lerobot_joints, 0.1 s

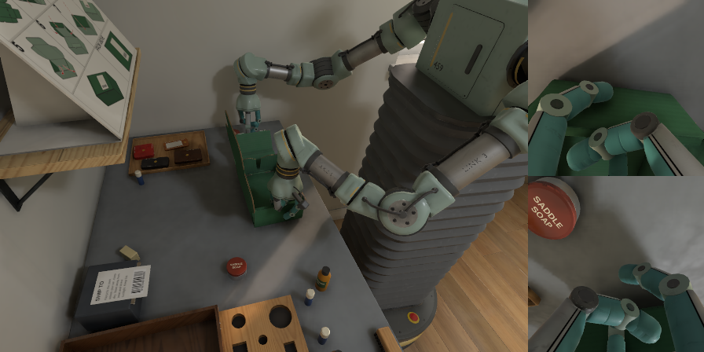R joints 39 26 -16 67 87 -125 -93, 555 -324 66, 2 20 -98, -80 60 11, 40, tips 0 28 101, 10 6 147, -38 23 147. L joints 41 10 -50 84 81 -131 -37, 504 73 49, 5 4 -100, 67 74 7, 37, tips 0 -31 100, 16 -3 147, -30 -14 149. Torso joints 497. Base. Camera 646 611 696, -12 -73 -67, -99 14 2
{"right_j1.pos": 39.5, "right_j2.pos": 26.4, "right_j3.pos": -15.9, "right_j4.pos": 67.5, "right_j5.pos": 86.8, "right_j6.pos": -125.1, "right_j7.pos": -93.1, "right_grip.pos": 28, "right_thumb_x.pos": 0.0, "right_thumb_y.pos": 28.2, "right_thumb_z.pos": 101.4, "right_index_x.pos": 10.0, "right_index_y.pos": 5.9, "right_index_z.pos": 146.5, "right_middle_x.pos": -38.4, "right_middle_y.pos": 22.5, "right_middle_z.pos": 146.8, "left_j1.pos": 41.2, "left_j2.pos": 10.1, "left_j3.pos": -49.6, "left_j4.pos": 83.9, "left_j5.pos": 80.9, "left_j6.pos": -131.1, "left_j7.pos": -37.0, "left_grip.pos": 26, "left_thumb_x.pos": 0.0, "left_thumb_y.pos": -31.5, "left_thumb_z.pos": 100.1, "left_index_x.pos": 15.6, "left_index_y.pos": -3.1, "left_index_z.pos": 147.5, "left_middle_x.pos": -29.7, "left_middle_y.pos": -13.6, "left_middle_z.pos": 149.4, "t1.pos": 496.7, "forward.pos": 0.0, "left.pos": 0.0, "turn_left.pos": 0.0}

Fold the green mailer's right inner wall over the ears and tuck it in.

{"right_j1.pos": 38.0, "right_j2.pos": 24.1, "right_j3.pos": -16.0, "right_j4.pos": 65.0, "right_j5.pos": 82.7, "right_j6.pos": -119.5, "right_j7.pos": -97.0, "right_grip.pos": 28, "right_thumb_x.pos": 0.0, "right_thumb_y.pos": 28.7, "right_thumb_z.pos": 102.7, "right_index_x.pos": 9.7, "right_index_y.pos": 5.6, "right_index_z.pos": 146.5, "right_middle_x.pos": -38.7, "right_middle_y.pos": 22.8, "right_middle_z.pos": 146.9, "left_j1.pos": 40.9, "left_j2.pos": 9.8, "left_j3.pos": -49.7, "left_j4.pos": 82.4, "left_j5.pos": 79.5, "left_j6.pos": -129.8, "left_j7.pos": -38.3, "left_grip.pos": 16, "left_thumb_x.pos": 0.0, "left_thumb_y.pos": -25.1, "left_thumb_z.pos": 113.4, "left_index_x.pos": 15.4, "left_index_y.pos": -3.1, "left_index_z.pos": 147.4, "left_middle_x.pos": -29.6, "left_middle_y.pos": -13.5, "left_middle_z.pos": 149.4, "t1.pos": 496.4, "forward.pos": 0.0, "left.pos": -0.1, "turn_left.pos": 0.0}
